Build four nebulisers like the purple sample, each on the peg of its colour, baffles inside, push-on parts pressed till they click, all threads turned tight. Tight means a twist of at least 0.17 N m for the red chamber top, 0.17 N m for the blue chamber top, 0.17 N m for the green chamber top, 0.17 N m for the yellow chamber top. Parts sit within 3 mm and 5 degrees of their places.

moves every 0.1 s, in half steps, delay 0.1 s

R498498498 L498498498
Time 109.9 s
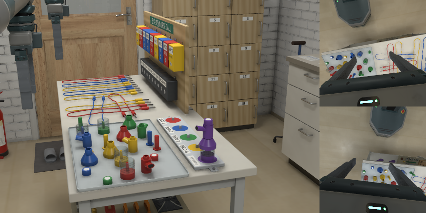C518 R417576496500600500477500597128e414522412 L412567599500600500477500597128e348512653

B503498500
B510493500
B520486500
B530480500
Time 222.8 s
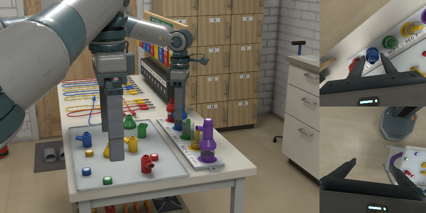C518 R477575424500600500477500597128e448532348 L517621589500600500499500400059e436538613

L498498500500392500500
L498498500500412498500
L498498500500444498500
hold
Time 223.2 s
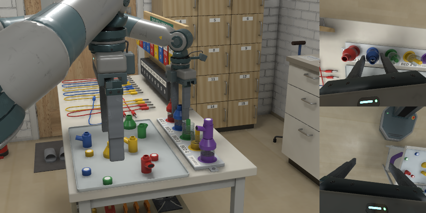C518 R477575424500600500477500597128e448532348 L517621589500600500554500416059e436537613

L496498500500492500500
hold
hold
L498498500500500500460
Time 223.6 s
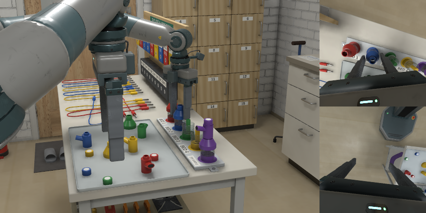C518 R477575424500600500477500597128e448532348 L517621589500600500564500423059e436537613

L498498502500500500460
L498498500500500500460
L498498500500500500490
L498498500500502500490
L498498500500524500490
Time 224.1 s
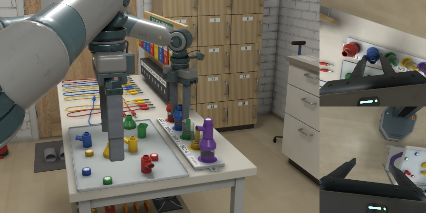C518 R477575424500600500477500597128e448532348 L517621589500600500564500423049e436537613

L498500500500554500500e507504493
L498500500500586500500
L498500500500608500500
L498500500500620500500
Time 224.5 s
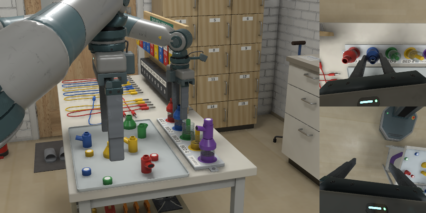C518 R477575424500600500477500597128e448531348 L517621589500600500532500405049e436537613

L498500500500624500500
L498500498500626500500
L498500498500626500500
L498500498500626500500e507506493
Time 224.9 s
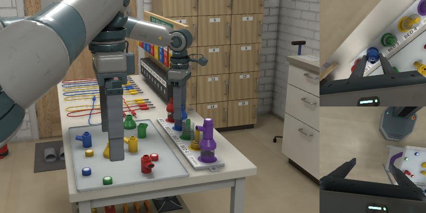C518 R477575424500600500477500597128e448531348 L517621589500600500458500409049e436539614

L498500498500626500500
L498500498500626500500
L498500496500626500500
L498498496500626500500
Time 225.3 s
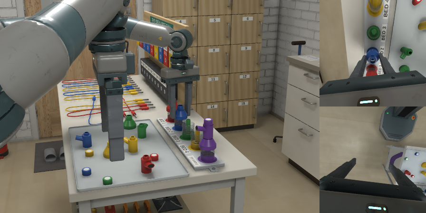C518 R477575424500600500477500597128e448531348 L517621589500600500406500465049e436540614

L498498496500626500500
L496498497500628500500
L496498497500628500500
L496498497500626500500
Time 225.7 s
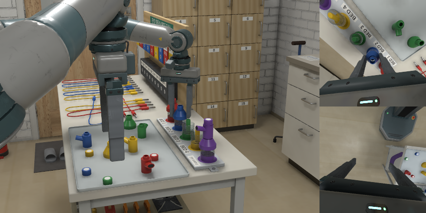C518 R477575424500600500477500597128e448531348 L517621589500600500409500541049e436542614

L496498497500624500500e507504493
L496498497500614500500
L496498497500598500500
L494498497500576500500
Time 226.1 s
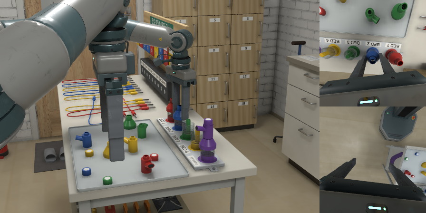C518 R477575424500600500477500597128e448531348 L517621589500600500460500592049e436542614

L494498497500558500500
L494498499500538502500
hold
hold
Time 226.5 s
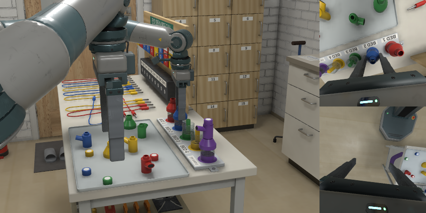C518 R477575424500600500477500597128e448531348 L517622589500600500492500600049e436543614

L494498499
hold
L498498500500500500500
hold
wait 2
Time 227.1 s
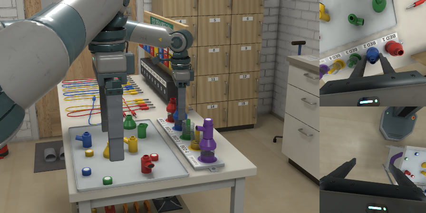C518 R477575424500600500477500597128e448531348 L517622589500600500493500600049e436543614

L496498500500500500510
hold
hold
L496490500
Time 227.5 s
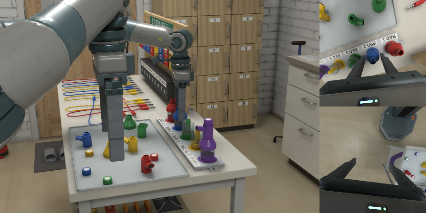C518 R477575424500600500477500597128e448532348 L517622589500600500493500600059e436543614

L496476499500502500500
L496452499
L496426499500502500505
L488420501500490500500
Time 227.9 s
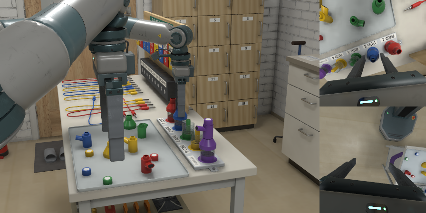C518 R477575424500600500477500597128e448532348 L517616589500600500494500600059e435541614

L474430505500476500500
L451456510500450502500
L425478515498422500500
L404496520498400500500
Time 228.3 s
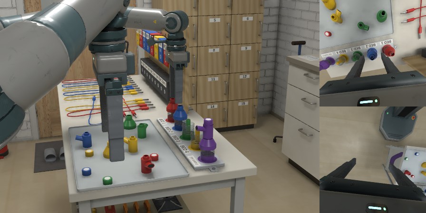C518 R477575424500600500477500597128e448532348 L510605590500600501468499595064e430534620

L394508523498388500500e426492568
L390518522498384502500e421494564
L388526520498382502500
L390530520498384500500
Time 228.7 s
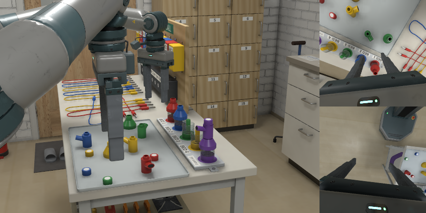C518 R477575424500600500477500597128e448531348 L493607593500600500419500559064e419533630

L392532521498386500500
L400530518498394500500
L421526514498416502500
L447522509498444502500e466508518
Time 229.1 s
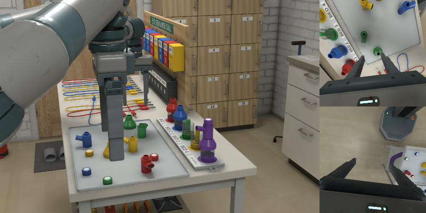C518 R477575424500600500477500597128e448532348 L475613597501600500400501495064e403535640

L472520505500472502500e485502508
L488520501
L496514500
hold
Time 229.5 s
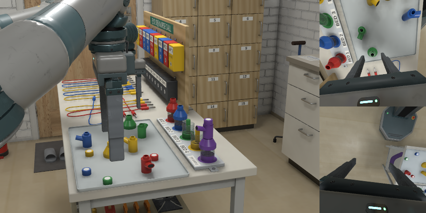C518 R477575424500600500477500597128e448532348 L470617598500600500403500477064e398536643

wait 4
L498498498
hold
L500498498
L500498498500498500500
hold
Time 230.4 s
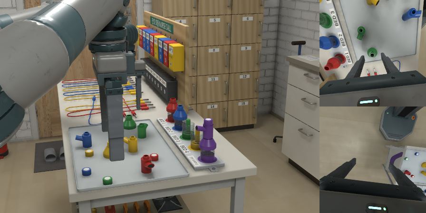C518 R477575424500600500477500597128e448531348 L470617598500600500403500477064e399536642

hold
hold
L498506502
L500516504
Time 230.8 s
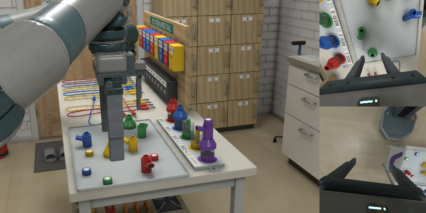C518 R477575424500600500477500597128e448531348 L470617598500600500403500476064e399536642

L500534504
L500548502
L498560500
L498560500
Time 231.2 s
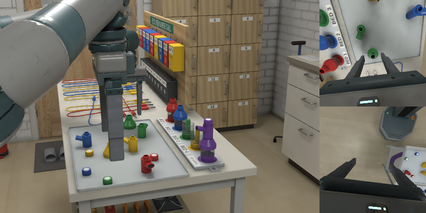C518 R477575424500600500477500597128e448531348 L471624598500600500403500476064e400539642

L498548500
L498532500
L498516498
L498504498500500498460
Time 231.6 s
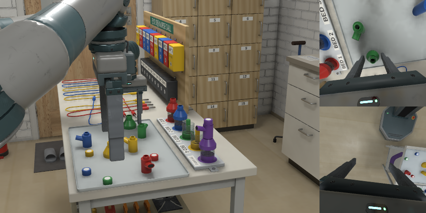C518 R477575424500600500477500597128e448531348 L471633598500600500403500476064e401544642

L498500498500500498460
L498498500500500500460
L498498500500500500490
L498496500500498500490
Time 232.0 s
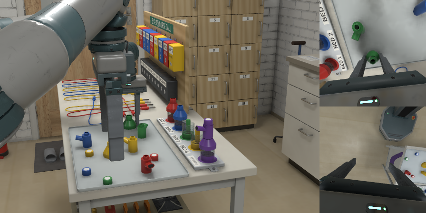C518 R477575424500600500477500597128e448531348 L471633598500600500403500476049e400544642

L498486500500498500490
L500470498500496500500
L507448495500482500500e507474495
L519432488500462500500e517468490
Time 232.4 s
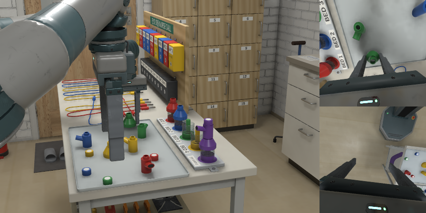C518 R477575424500600500477500597128e448531348 L471630598500600500403500474049e400543642

L534432480500432500500e534464480
L547440472500408500500
L554456467500390500500
L560466464500382500500
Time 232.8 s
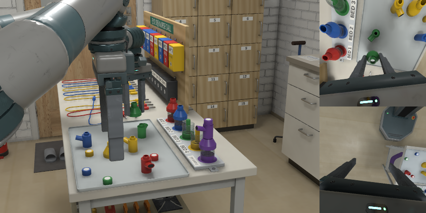C518 R477575424500600500477500597128e448531348 L479618594500600500430500429049e407536638

L560474462500376500500e565484456
L560474462502376498500e563480454
L560474462502374498500e561480452
L560474462502376498500e558482450
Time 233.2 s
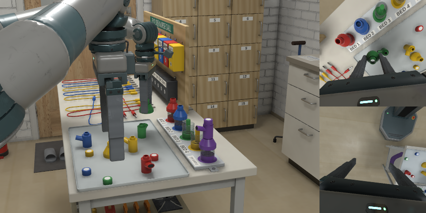C518 R477575424500600500477500597128e448531348 L488614588500600500489500401049e415534632

L560476464500374500500e556482449
L560476464500374500500
L562480464500374498500
L560484462502376498500
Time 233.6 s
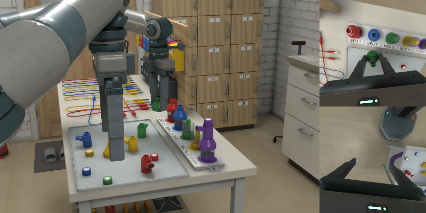C518 R477575424500600500477500597128e448531348 L501610580499600500569501428049e427530621

L560490462500376498500
L560494462500376500500
L560498464500374500500e554494431
L560500464502376500500
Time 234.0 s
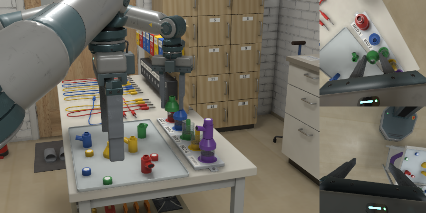C518 R477575424500600500477500597128e448531348 L511609574499600500599501487049e434529613

L555500469502386498500
L547502472502402498500
L532506480500430498500
L519510488500456498500
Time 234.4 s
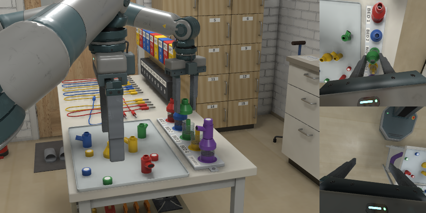C518 R477575424500600500477500597128e448531348 L521609568499600500585501552049e442528602

L507514495
L500516500
L498512502
L496506502
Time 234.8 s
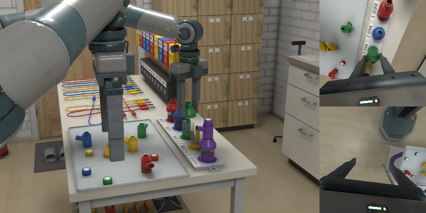C518 R477575424500600500477500597128e448531348 L523612567500600500578500563049e445530599

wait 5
L496498502
hold
hold
hold
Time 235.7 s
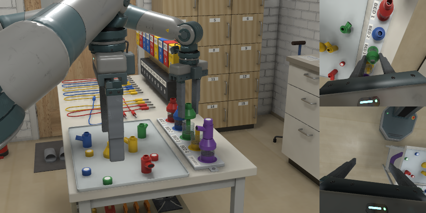C518 R477575424500600500477500597128e448532348 L522612567500600500578500563049e444530599

L498514502
L498528502
L498534502
L498526500
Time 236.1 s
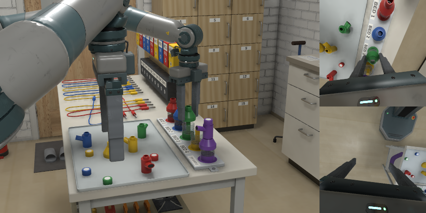C518 R477575424500600500477500597128e448532348 L522616568499600500578500563049e445531599

L498518500
L496516500
L496512500
L496510502500504500500
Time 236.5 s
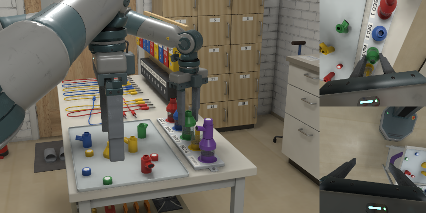C518 R477575424500600500477500597128e448532348 L523620568500600501578500563049e445534599

L496504500498528500500
L496504500500558500500
L496504500500592500500
L496504500500616500500
